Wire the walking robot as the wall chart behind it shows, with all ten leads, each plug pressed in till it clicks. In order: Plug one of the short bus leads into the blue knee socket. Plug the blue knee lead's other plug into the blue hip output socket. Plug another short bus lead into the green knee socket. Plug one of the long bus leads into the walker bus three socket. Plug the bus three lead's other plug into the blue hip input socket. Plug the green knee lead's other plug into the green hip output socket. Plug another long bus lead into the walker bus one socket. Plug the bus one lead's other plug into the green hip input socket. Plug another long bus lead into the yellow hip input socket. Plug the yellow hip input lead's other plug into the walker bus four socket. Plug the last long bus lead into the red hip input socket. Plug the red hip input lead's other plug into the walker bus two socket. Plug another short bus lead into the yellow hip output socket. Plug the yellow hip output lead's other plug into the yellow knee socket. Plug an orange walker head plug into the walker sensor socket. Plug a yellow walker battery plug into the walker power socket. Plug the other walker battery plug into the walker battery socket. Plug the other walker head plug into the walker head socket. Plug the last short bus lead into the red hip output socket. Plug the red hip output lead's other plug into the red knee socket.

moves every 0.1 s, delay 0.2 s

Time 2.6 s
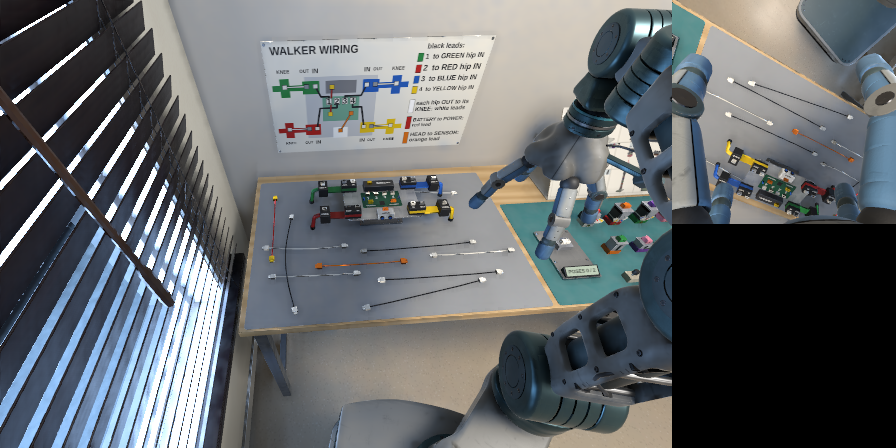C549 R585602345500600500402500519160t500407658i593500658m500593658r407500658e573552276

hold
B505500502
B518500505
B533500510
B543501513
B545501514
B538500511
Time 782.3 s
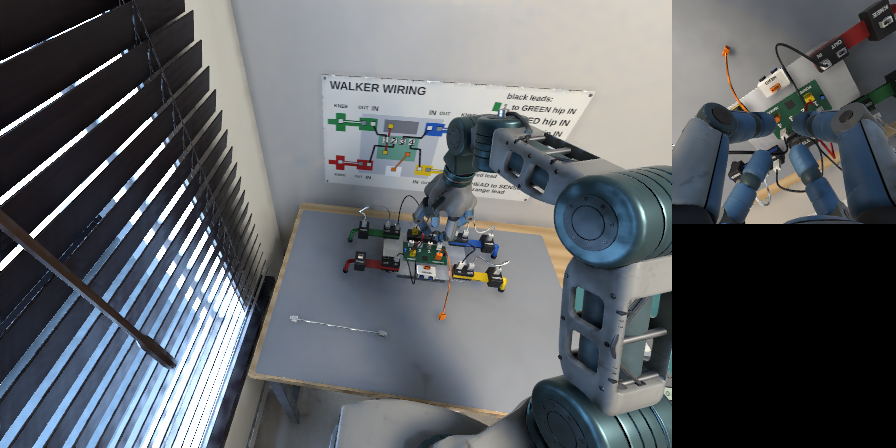C549 R563650365500600501491499600025t500476657i524500658m500521657r470500657e576561298

R514523459499491500500
R514523463499491500500
R512520469499493501500
R509514476499495501500
R505508488500497500500
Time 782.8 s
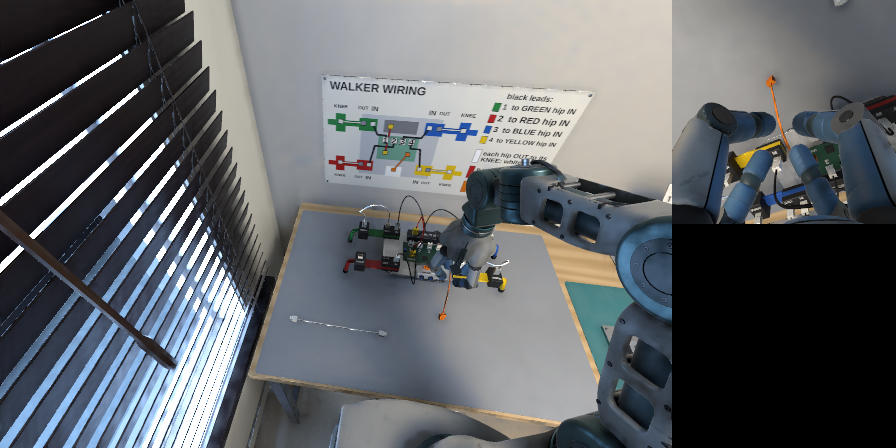C549 R569661346501600500477500597025t500476658i524500658m500521657r470500657e580559284

hold
R500500500
hold
hold
Rt500502500m500502501r502500501
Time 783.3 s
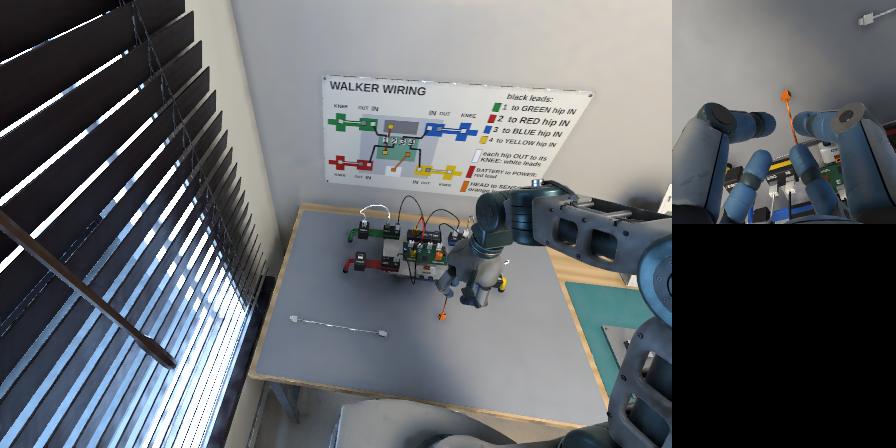C549 R571664341500600500473500596025t500476658i524500658m500521657r470500657e581559282

Rr506500500
hold
Rr504500500
hold
hold
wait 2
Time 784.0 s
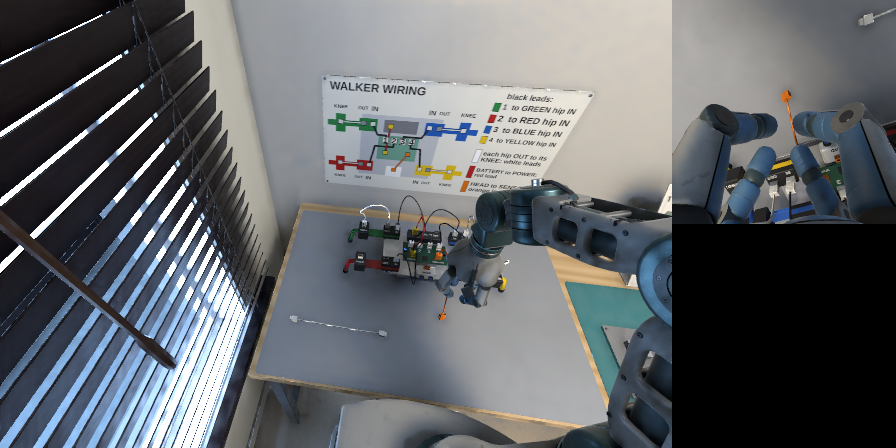C549 R571664341500600500473500596025t500478657i524500658m500522658r476500658e581559282

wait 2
R499511501498497501500
R499524502496494502500
R498535504495492503500
R498539505495492504500
R499539503495494504500
R501537501496497503500
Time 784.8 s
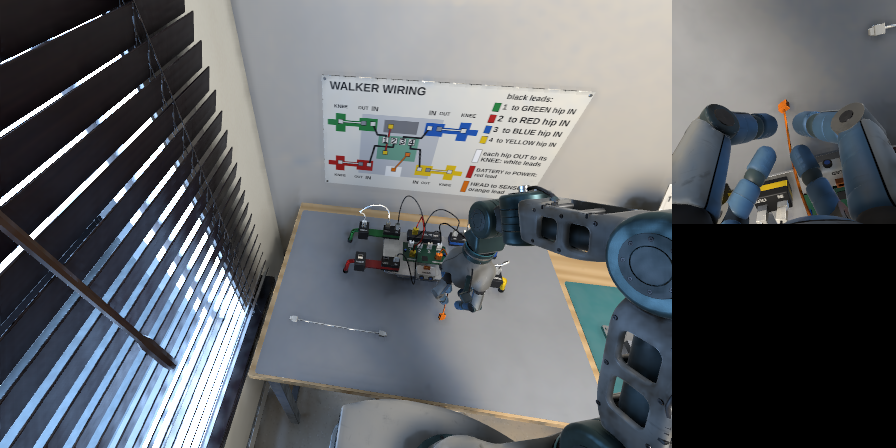C549 R570680343496600492462506592025t500478657i524500658m500522658r476500658e580564294

R501533500498500502500e502520518
R501528500e501518512
R501516499e500510506
Re500502501
hold
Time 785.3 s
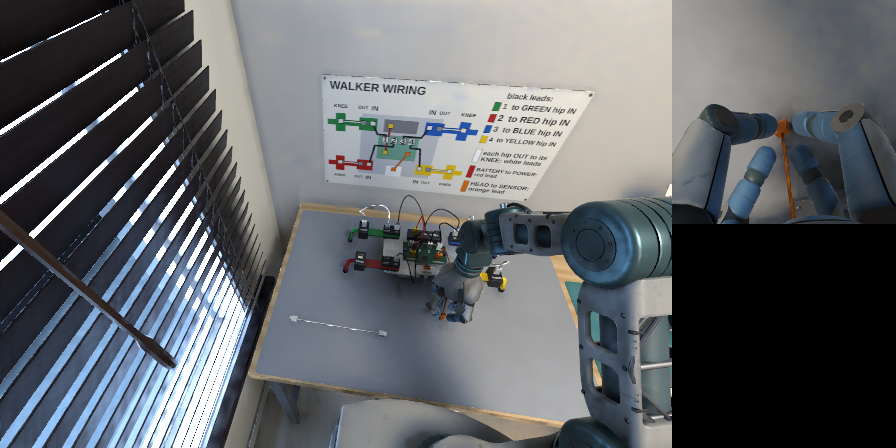C549 R570693342493599489461508592025t500478657i524500658m500522658r476500658e581573304

hold
R501505500500501500500
R501510500500502500500
R500512501500503500500
R500512500500504499500
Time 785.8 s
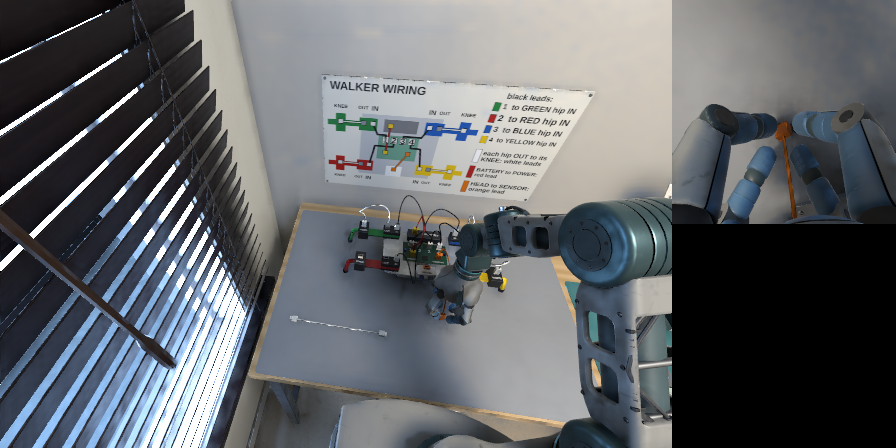C549 R570695342493599489462508592025t500478657i524500658m500522658r476500658e581574305

R500509500500505499500
R500506500500505500500
R500503500500503500500
hold
hold
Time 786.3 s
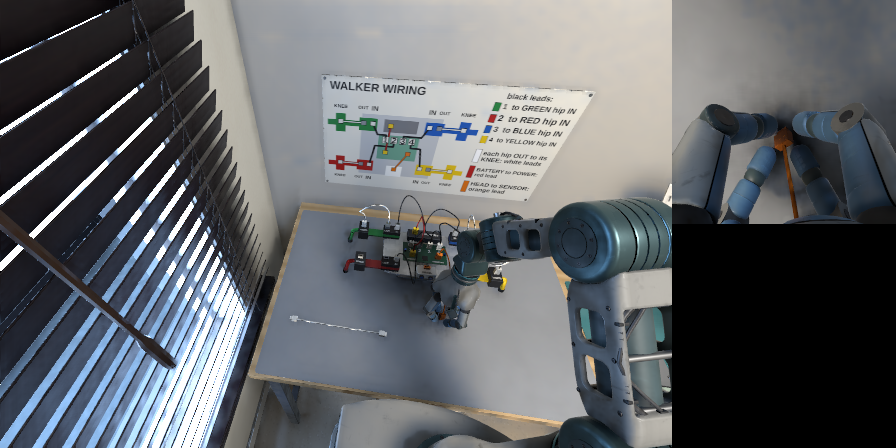C549 R570699343493599489470508595025t500478657i524500658m500522658r476500658e580577307

hold
Ri494500501r506500501
hold
Ri494500500r506500500
Ri493500500r506500500
Ri492500499r507500499
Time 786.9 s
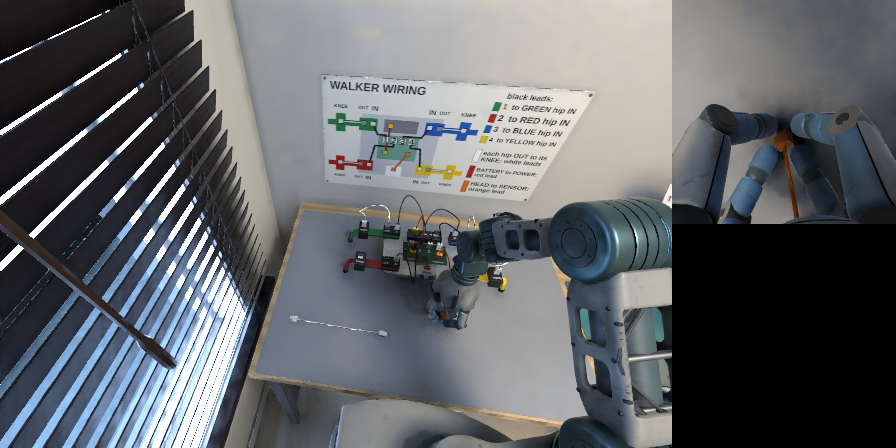C549 R570699342493599489470508595025t500478657i520500659m500522658r480500659e580577307

Ri494500499r506500499
Ri490500497r508500498
Ri489500496r508500498
Ri487500494r509500497
Ri486500493r511500496
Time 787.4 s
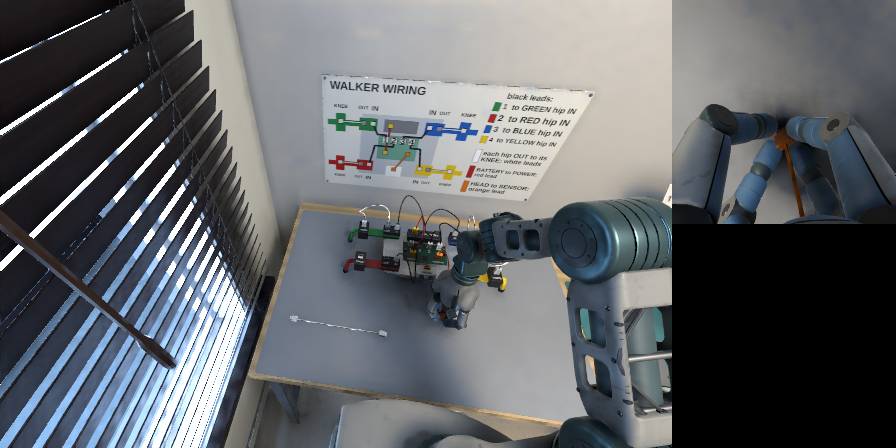C549 R570699343493599489470508595025t500478657i516500660m500522658r484500660e580577307

Rr514500493
Ri486500493
Rt500506500i495500497m500494500r506500496
Ri493500496r508500496
Ri491500495r510500495
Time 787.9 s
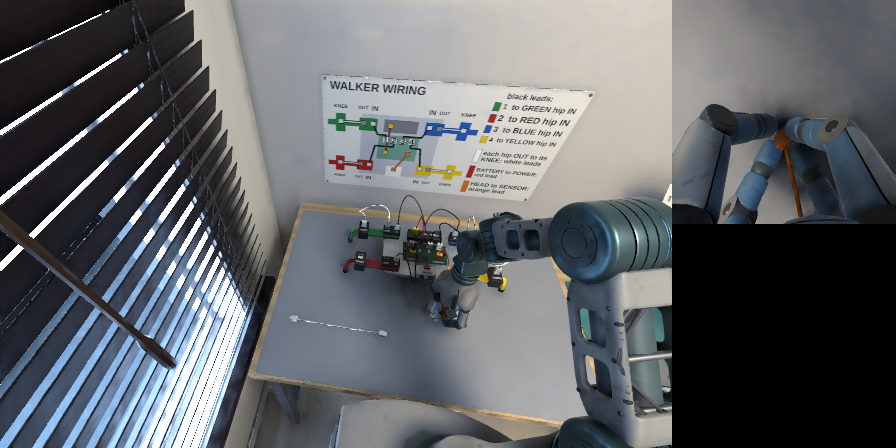C549 R570699343493599489470508595025t500478657i515500659m500522658r484500660e580577307

Ri487500494r514500493
Ri486500493
hold
hold
hold
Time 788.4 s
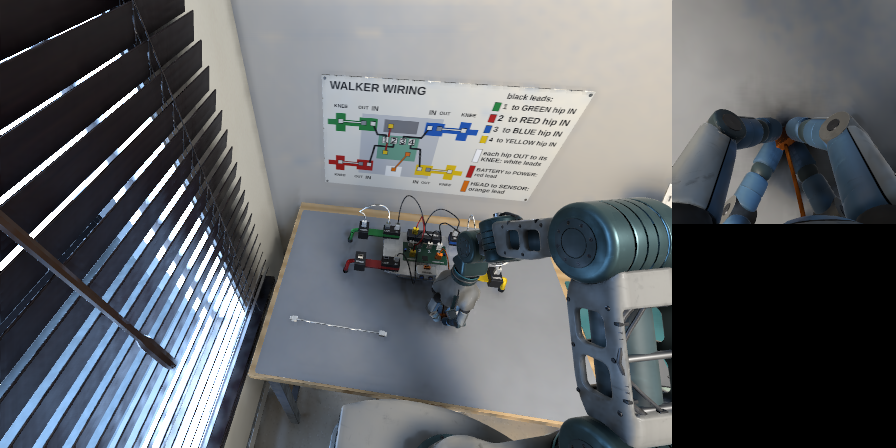C549 R570699342493599489470508595013t500484657i516500659m500516658r485500659e580577307

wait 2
R500499500t500505500i496500499m500494500r503500499
R500497500
R500496500t500505500i496500498m500494500
R500496500t500501499i493500497m500497498r506500497
Rt500509495i480500490m500484491r519500490
Rt500517489i468500480m500472481r531500480
Rt500522485i461500471m500465474r538500472
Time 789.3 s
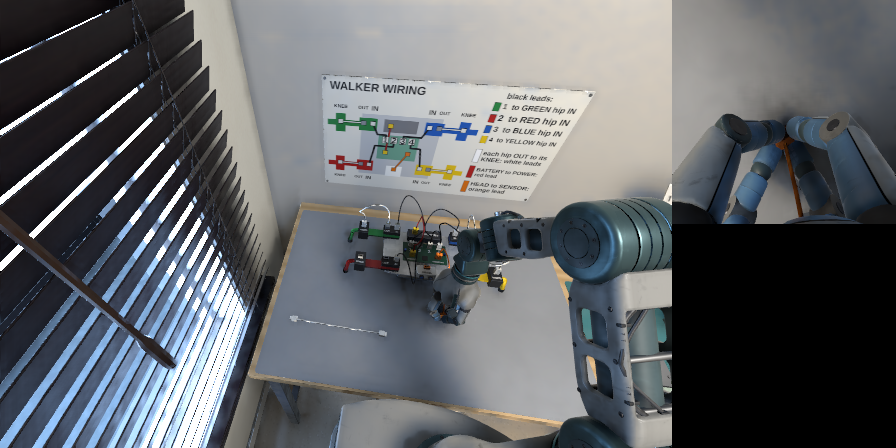C549 R570698343493599489470508595007t500488658i516500660m500513659r484500659e581576306

Rm500467475
Ri462500472m500467475r537500473
hold
Rt500519488i482500489r517500490
Ri506500500r494500500
hold
Ri506500500r494500500
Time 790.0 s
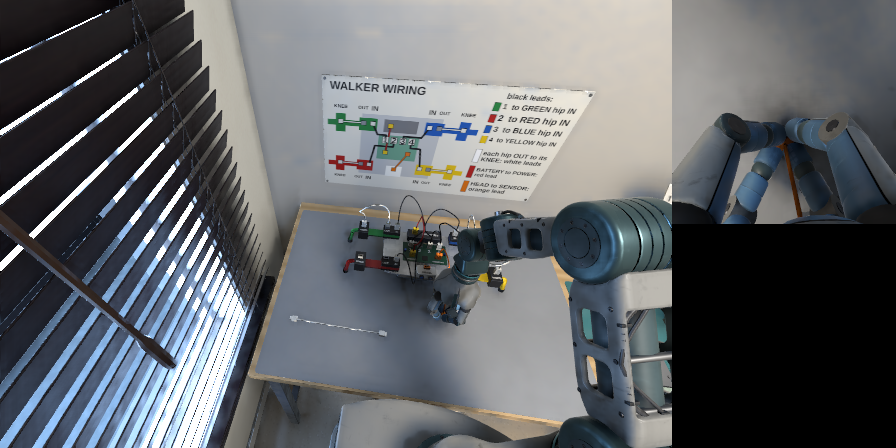C549 R570698343493599489470508595002t500490656i516500659m500511657r485500658e581576306

Rt500520488i506500500r494500500
Ri506500500r494500500
Ri507500500r493500500
hold
hold
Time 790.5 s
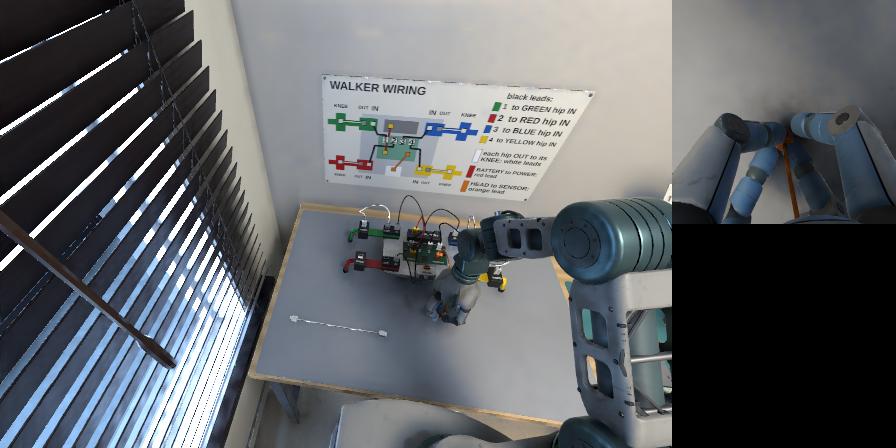C549 R570698343493599489470508595002t500489657i525500659m500511657r475500658e581576306

hold
R500488500501500499500i502500501r498500501
R499475501502501499500
R498463502503502498500
R497457504504504497500
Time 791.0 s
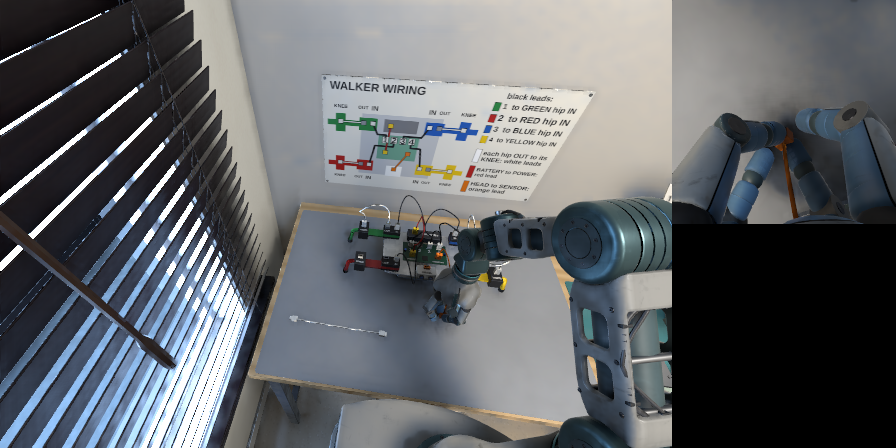C549 R570693343494599491470507595002t500489657i529500659m500511657r471500659e580572303

R494457513504506496500
R491463523504509496500
R488473532503513497500
R488481536502516498500
R487489537501518499500
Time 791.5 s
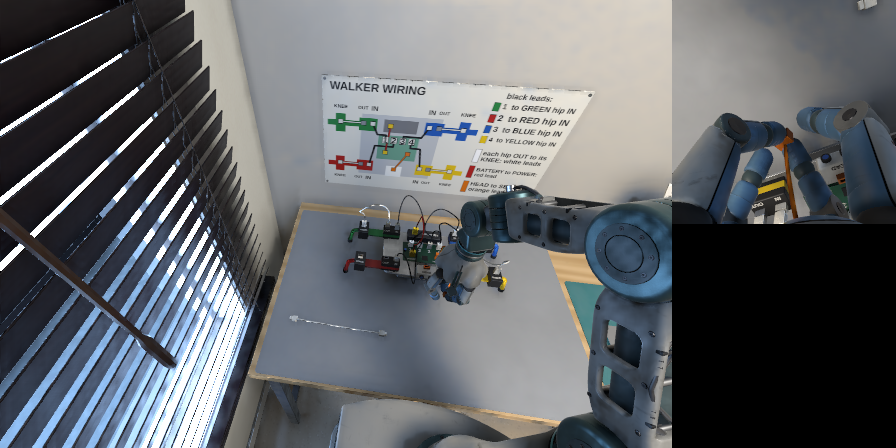C549 R567673352499600499484501599002t500489657i530500660m500511657r471500659e578564296

R488496535500519500500
R491504527500516500500
R494508518501511500500
R497506509501506500500
hold
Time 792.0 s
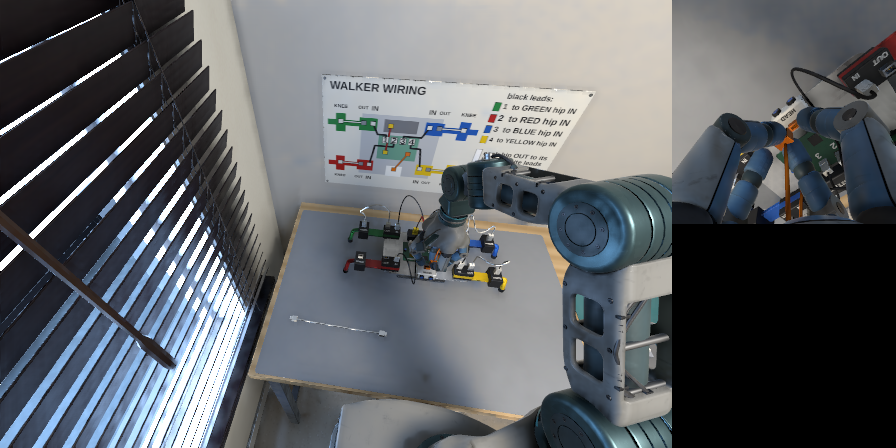C549 R561672367500600499514501599002t500489657i530500660m500510657r471500659e574568308

hold
hold
R500504500501499500500
R500508501
R501509501
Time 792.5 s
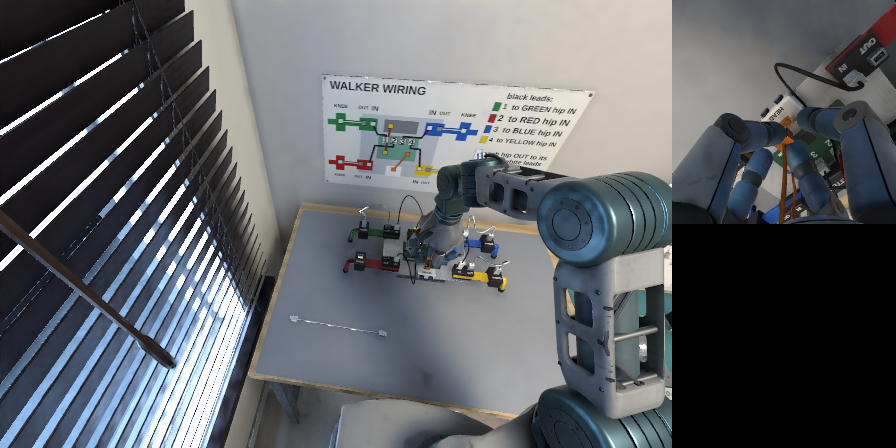C549 R561673368500600500515500599002t500489657i530500660m500510657r471500659e574569309

R501507500500499500500e501506500
R500506499
R500505500
R500505500
R500505500
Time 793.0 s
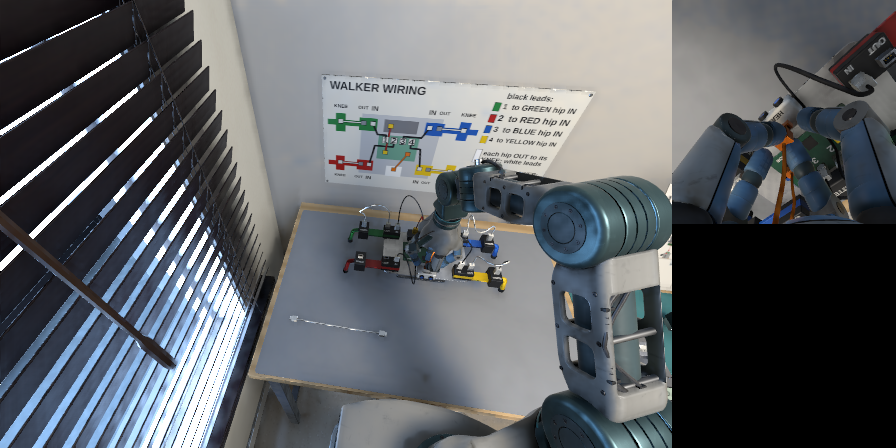C549 R561676369500600500514500599002t500489657i530500660m500510657r471500659e574571310

R500505499
R500506500
R500507500
hold
hold
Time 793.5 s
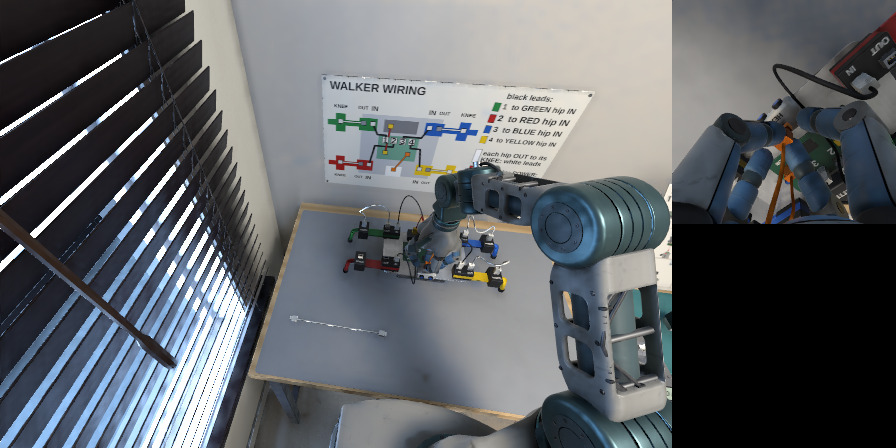C549 R561678369500600500514500599002t500489657i530500660m500510656r471500659e574572310

R500506499
R500507499
R500507500
hold
R500506500
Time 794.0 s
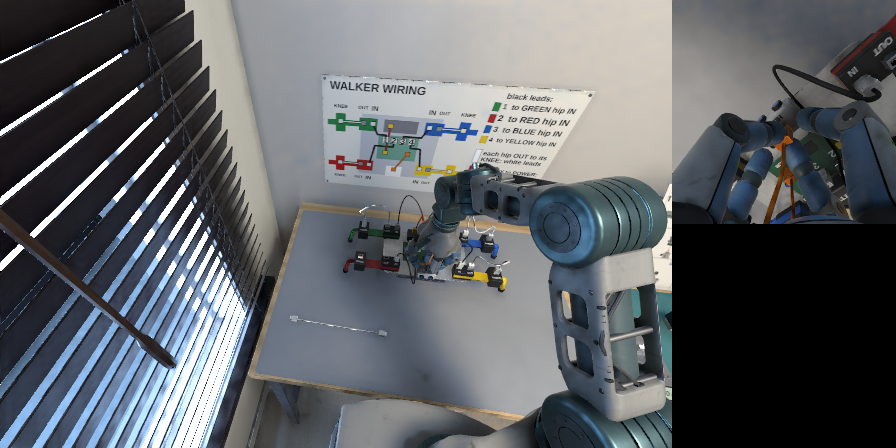C549 R561678369500600501514499599002t500489657i530500660m500510656r471500659e574572311

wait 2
R500503499
R500500499
R500499499
hold
R500500500
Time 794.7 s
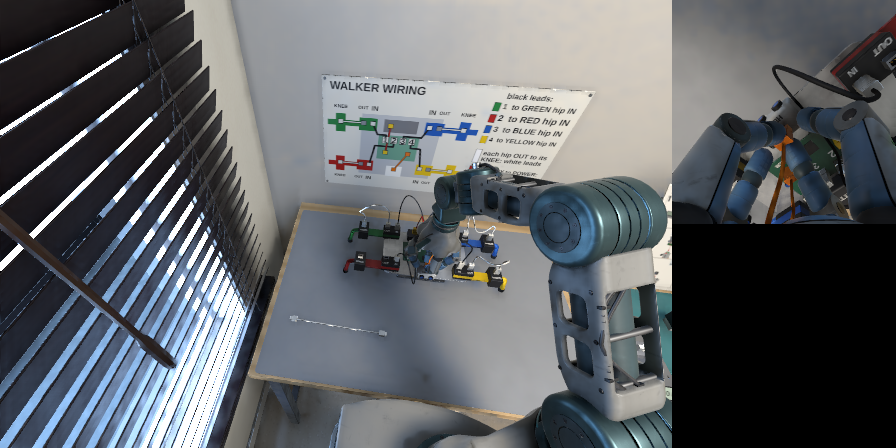C549 R561678369500600500514500599002t500489657i530500660m500510656r471500659e574572310

hold
Rt500505496m500488492
Rt500492499m500506500
Rt500492499
Rt500492498m500506500
Rt500489500m500506500
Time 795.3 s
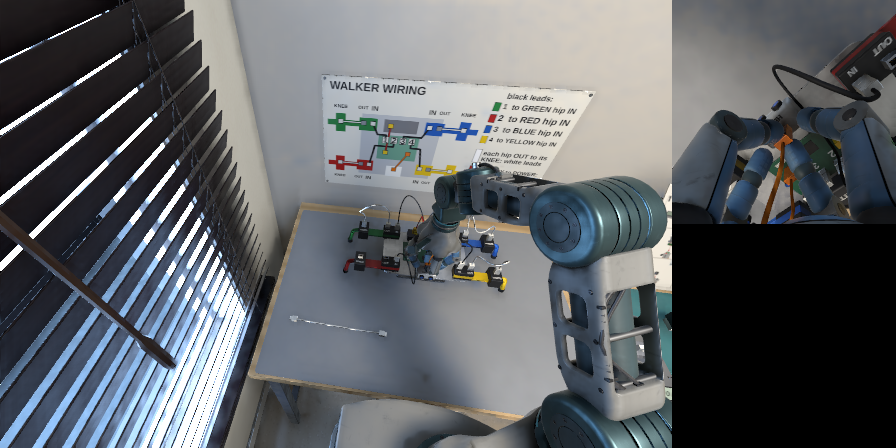C549 R561678369500600500514500599013t500482656i530500660m500514656r471500659e574572310

Rt500494501i500500499m500507501r499500499
Rt500498502i501500498m500504501
Rm500502501
Rm500500501r499500499
hold
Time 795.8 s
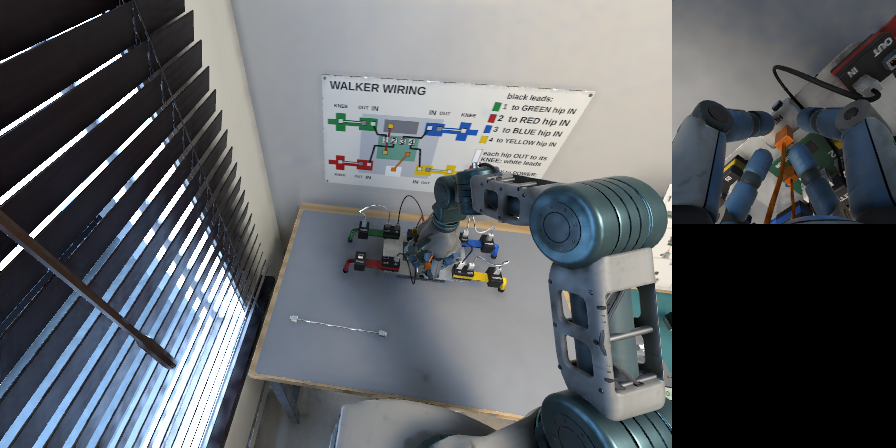C549 R561678369500600500514500599026t500475657i530500658m500520657r470500658e574572310

hold
R500489499
R500478499
R499470498
R498467498
R497468498
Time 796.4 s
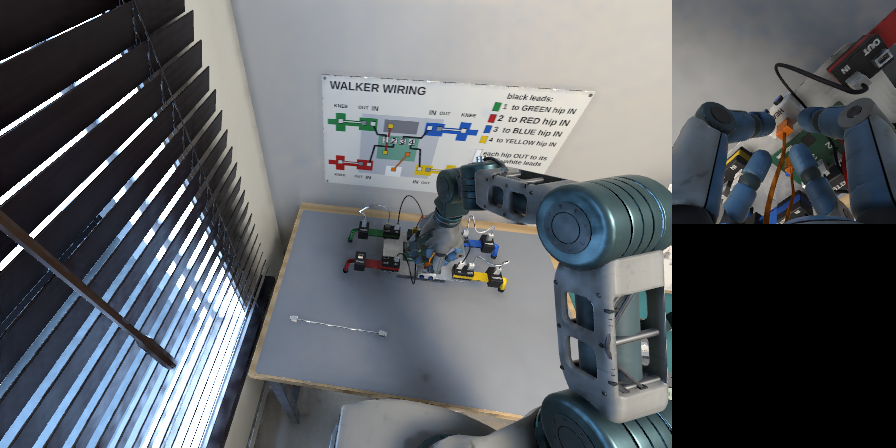C549 R561670368500600500514500599025t500476657i531500658m500520657r470500658e574568307

R498472498
R499484499
R500495499
R500500500
hold
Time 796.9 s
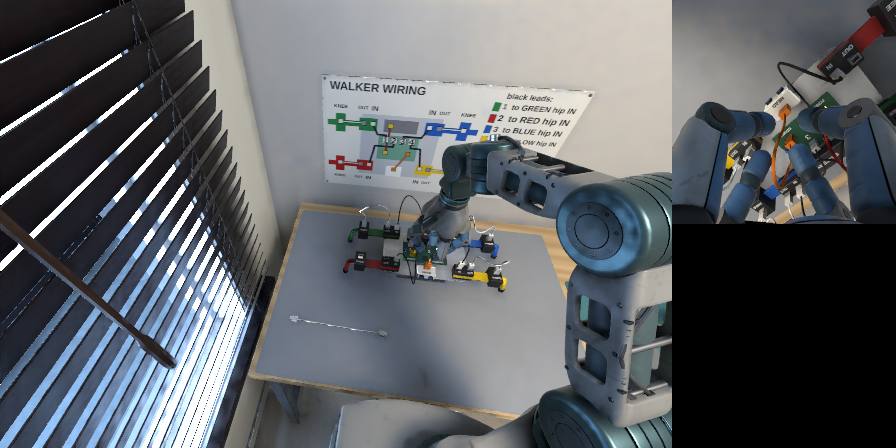C549 R560659367500600500514500599025t500476657i531500658m500520657r470500658e575564303

Rt500487500i494500501m500498500r506500501
Rt500484502
Rt500479503i494500501r506500501
Rt500478502i492500499r508500499
Rt500480500i493500499r507500499
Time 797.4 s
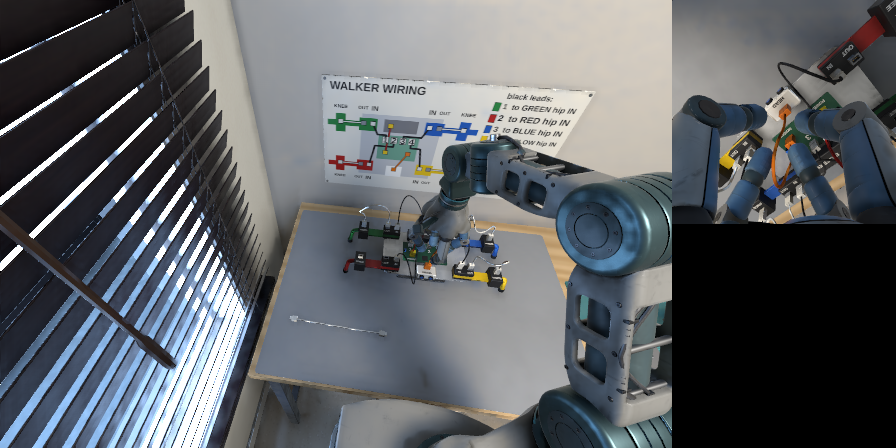C549 R560659367500600500514500599043t500456660i525500659m500518657r475500659e575564303

Rt500482498i494500499
Rt500484498
hold
Rt500494499
hold
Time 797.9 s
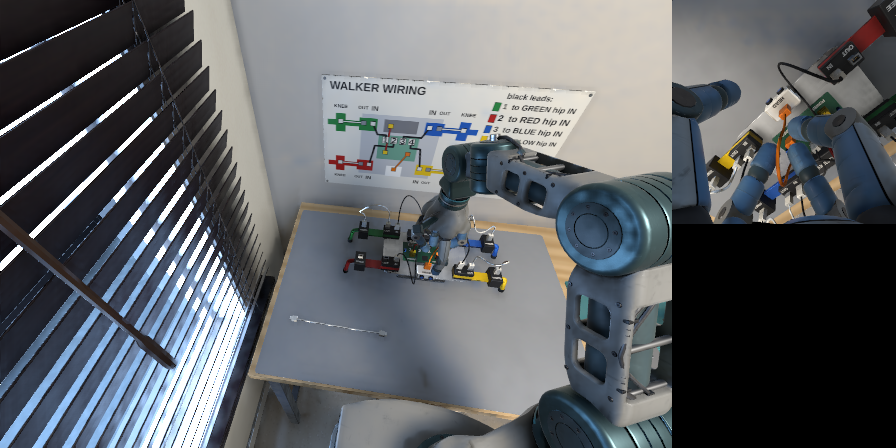C549 R560659367500600500514500599068t500431658i518500658m500518657r482500658e575564303

hold
R493493492
R484487484500499500500
R473486477500493500500
R465491474499486500500
R459498474499480500500
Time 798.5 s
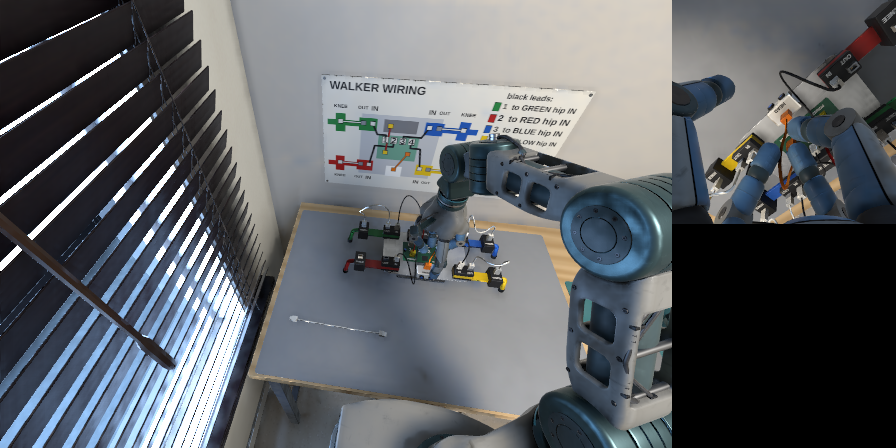C549 R556655363500600500512500599070t500430657i518500658m500518657r482500657e573561298

R455503474500477500500
R454505474500475500500
R453505476500474500500
R453507481499474500500e480505503
R452509486499475500500
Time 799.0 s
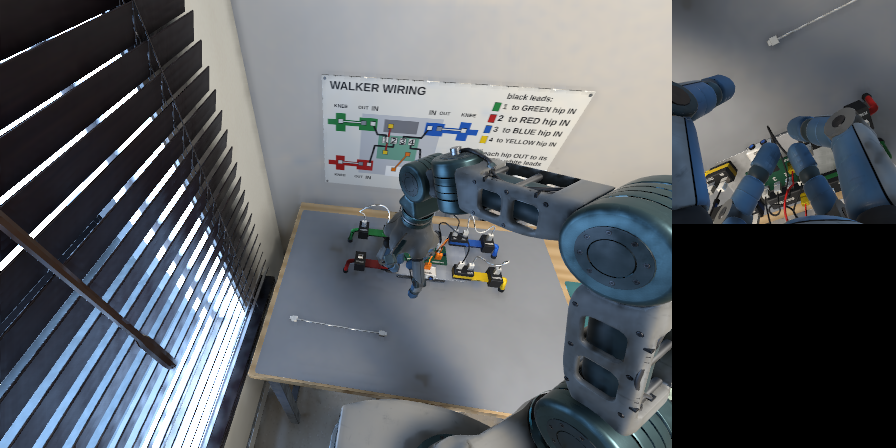C549 R533656349500600501473500596070t500430657i518500658m500518657r482500657e566559293

R452510491499476500500
R452510495500476501500
R452511497500476501500
R452511498500477501500
R452512498500477500500
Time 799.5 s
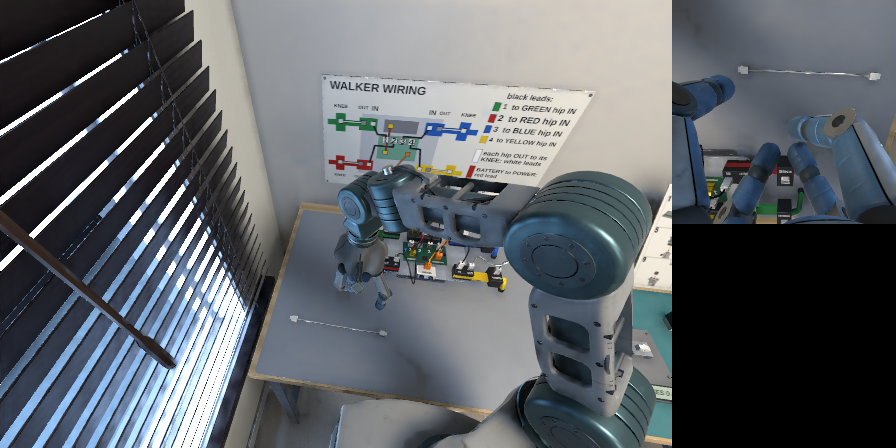C549 R507660343501600500433501574070t500430657i518500658m500518657r482500657e551563299

R452512498500477500500
R452511498500477501500e468518511
R454512498500477501500e468519510
R461518498501480501500e468516510
R469524499501485501500e474515508
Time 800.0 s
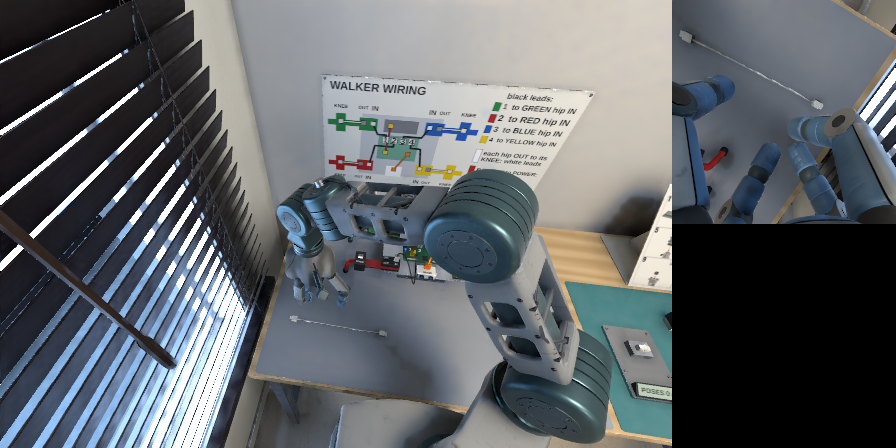C549 R481667342501600499408501539070t500430657i518500658m500518657r482500657e533572307

R482530499501491501500
R492534499500496500500
R498536500500499500500
R500537501
R501534500
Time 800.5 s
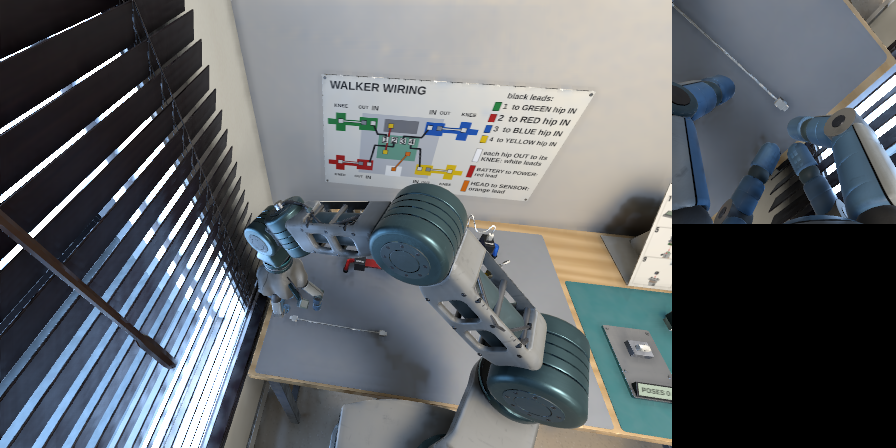C549 R469682342501600499402501519070t500430657i518500658m500518657r482500657e522580312

R501528499
R500517500
hold
hold
hold
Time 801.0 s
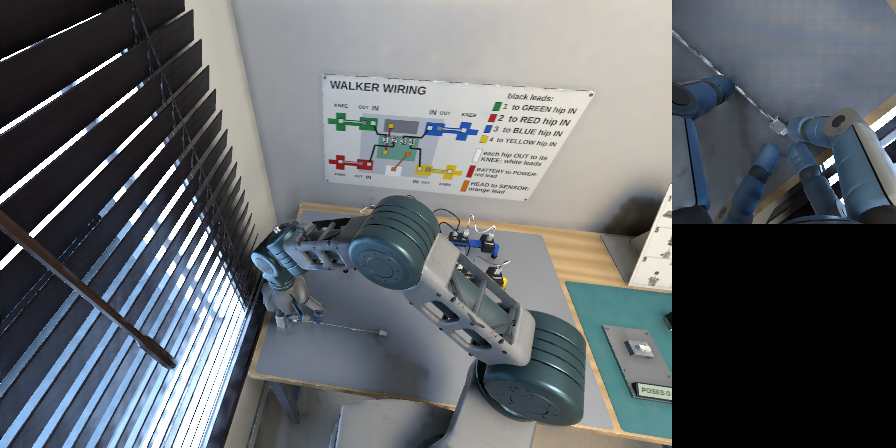C549 R470696342501600500402501519070t500430657i518500658m500518657r482500657e518586314

R507503499500501501500
R512506498
R509508499501501501500
R502508500
R499507500
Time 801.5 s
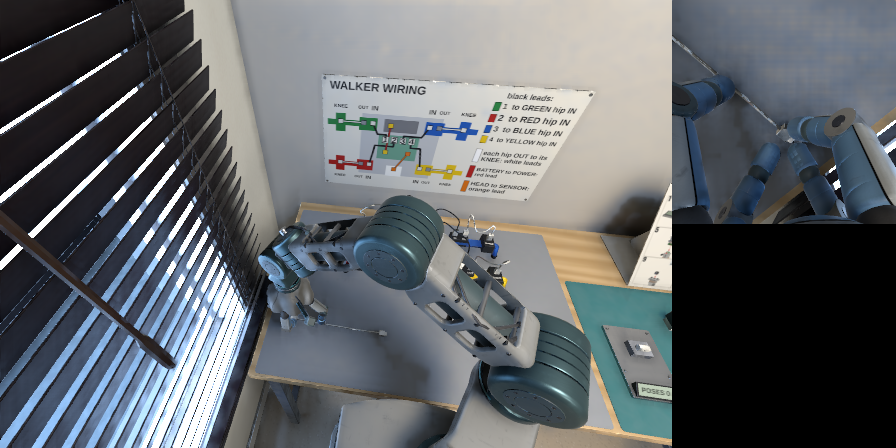C549 R473698342499600500402499520070t500430657i518500658m500518657r482500657e520586313

R499504500
R499503500
R498504500m500499501
R499505500
R500505500m500501502
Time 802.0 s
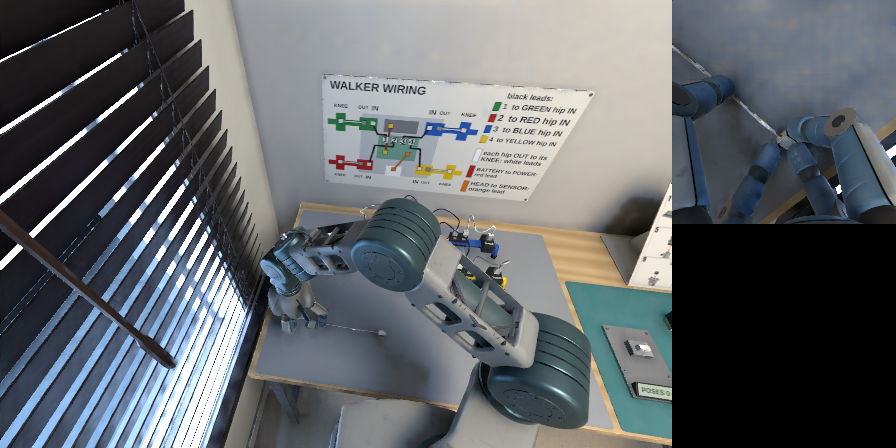C549 R472700342499600501402499521069t500429657i518500658m500517657r482500657e519587314

Rm500503503
Rm500506503
Rm500508503
Rm500510503
Rm500512503
